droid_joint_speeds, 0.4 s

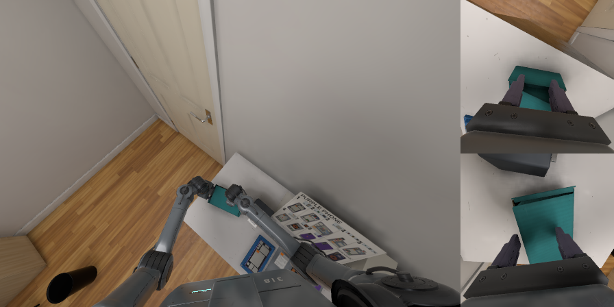R joints -5 3 -38 81 1 -75 -22, 298 -33 924, 0 1 -100, -86 50 1, 72. L joints 1 3 -17 68 -35 -67 -71, 346 100 896, -9 -15 -98, 86 -50 0, 50. Torso joints 756. Base. Head -7 69. Camera 216 -7 1863, 36 -4 -93, -12 -99 0

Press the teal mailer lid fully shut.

[-0.06, 0.06, -0.17, 0.18, 0.09, -0.10, 0.09, 0.23, -0.01, 0.00, 0.01, 0.02, -0.02, -0.01, 0.00, 0.47, 0.000, 0.000, 0.000, 0.000, 0.00, 0.00]
